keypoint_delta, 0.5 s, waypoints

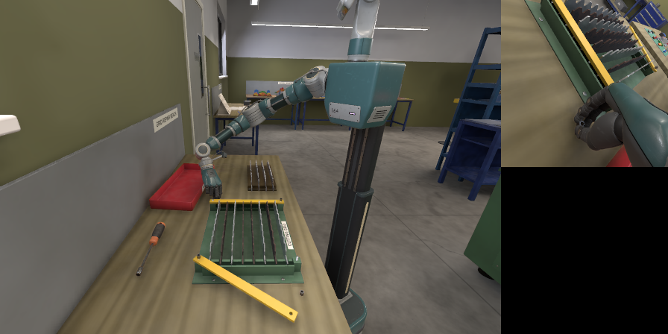R -151 542 942, -2 100 1, 53 1 -85, 0, tips 15 38 124, 24 54 125, 6 52 125, -10 43 56, -22 42 51. Base. Camera 553, 1 38 93, 100 -2 0

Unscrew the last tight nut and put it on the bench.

R500500500497500504502500496t500497500i500503500m500503500r500500500l500500500 B500500500
